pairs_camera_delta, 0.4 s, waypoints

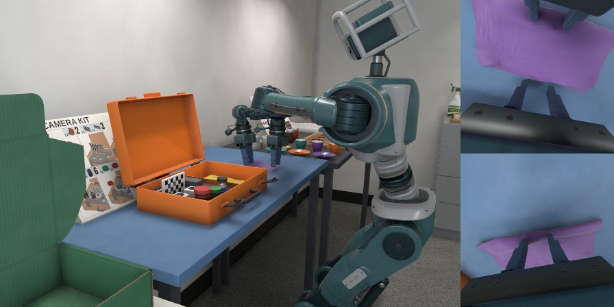R 77 33 1690, 17 98 13, 45 -19 87, 40. L 185 39 1643, -3 98 22, 45 -18 88, 40. Base. Camera 417, 1 -98 -21

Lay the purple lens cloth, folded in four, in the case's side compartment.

R: position x=+1 y=+6 z=+1 rotation rx=+0.0 ry=-0.1 rz=-0.1 | L: position x=+0 y=+4 z=+2 rotation rx=+0.0 ry=-0.2 rz=-0.1 | base forward=+0 left=+0 turn_left=+0.0
